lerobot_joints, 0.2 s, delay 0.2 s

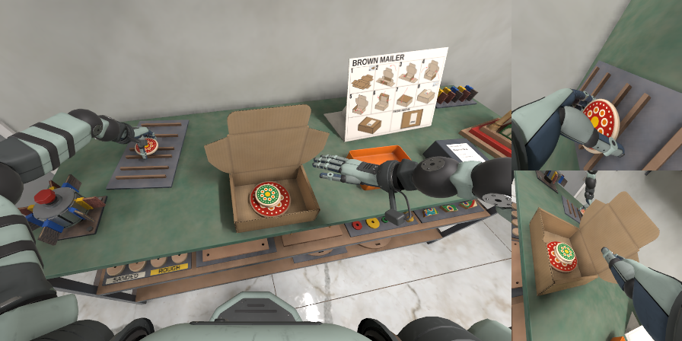R joints 124 83 73 136 52 -5 -75, 408 -213 945, 12 13 -98, 70 69 18, 24, tips 47 87 62, 22 120 82, 3 128 86, -15 122 82. L joints 107 47 52 64 35 -8 -67, 649 397 844, 1 1 -100, -100 4 -1, 71, tips 13 7 104, 18 -78 105, 3 -76 105, -11 -76 102. Torso joints 650. Base. Head 0 52. Camera 129 0 1375, 61 0 -79, 0 -100 0
{"right_j1.pos": 123.9, "right_j2.pos": 82.9, "right_j3.pos": 72.5, "right_j4.pos": 135.5, "right_j5.pos": 51.5, "right_j6.pos": -5.3, "right_j7.pos": -75.2, "right_grip.pos": 30, "right_thumb_x.pos": 47.0, "right_thumb_y.pos": 87.5, "right_thumb_z.pos": 62.0, "right_index_x.pos": 22.3, "right_index_y.pos": 120.4, "right_index_z.pos": 81.5, "right_middle_x.pos": 3.2, "right_middle_y.pos": 128.5, "right_middle_z.pos": 86.1, "right_ring_x.pos": -14.8, "right_ring_y.pos": 121.7, "right_ring_z.pos": 81.7, "left_j1.pos": 106.9, "left_j2.pos": 47.3, "left_j3.pos": 52.2, "left_j4.pos": 64.0, "left_j5.pos": 34.9, "left_j6.pos": -8.2, "left_j7.pos": -66.5, "left_grip.pos": 88, "left_thumb_x.pos": 13.1, "left_thumb_y.pos": 7.0, "left_thumb_z.pos": 104.2, "left_index_x.pos": 18.3, "left_index_y.pos": -77.6, "left_index_z.pos": 104.9, "left_middle_x.pos": 3.4, "left_middle_y.pos": -75.9, "left_middle_z.pos": 105.5, "left_ring_x.pos": -10.9, "left_ring_y.pos": -76.0, "left_ring_z.pos": 101.9, "t1.pos": 649.5, "forward.pos": 0.0, "left.pos": 0.0, "turn_left.pos": 0.0, "pan.pos": 0.1, "tilt.pos": 52.1}

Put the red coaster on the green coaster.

{"right_j1.pos": 123.9, "right_j2.pos": 82.8, "right_j3.pos": 72.5, "right_j4.pos": 135.5, "right_j5.pos": 51.5, "right_j6.pos": -5.3, "right_j7.pos": -75.2, "right_grip.pos": 30, "right_thumb_x.pos": 47.0, "right_thumb_y.pos": 87.6, "right_thumb_z.pos": 62.0, "right_index_x.pos": 22.6, "right_index_y.pos": 119.9, "right_index_z.pos": 82.3, "right_middle_x.pos": 3.3, "right_middle_y.pos": 128.5, "right_middle_z.pos": 86.1, "right_ring_x.pos": -14.9, "right_ring_y.pos": 121.6, "right_ring_z.pos": 81.4, "left_j1.pos": 110.9, "left_j2.pos": 48.1, "left_j3.pos": 51.9, "left_j4.pos": 67.1, "left_j5.pos": 38.0, "left_j6.pos": -7.8, "left_j7.pos": -65.8, "left_grip.pos": 70, "left_thumb_x.pos": 13.1, "left_thumb_y.pos": -7.5, "left_thumb_z.pos": 106.8, "left_index_x.pos": 17.3, "left_index_y.pos": -66.6, "left_index_z.pos": 105.9, "left_middle_x.pos": 3.4, "left_middle_y.pos": -72.1, "left_middle_z.pos": 105.2, "left_ring_x.pos": -9.9, "left_ring_y.pos": -73.0, "left_ring_z.pos": 101.9, "t1.pos": 649.5, "forward.pos": -0.1, "left.pos": -0.2, "turn_left.pos": 0.0, "pan.pos": 0.1, "tilt.pos": 52.0}
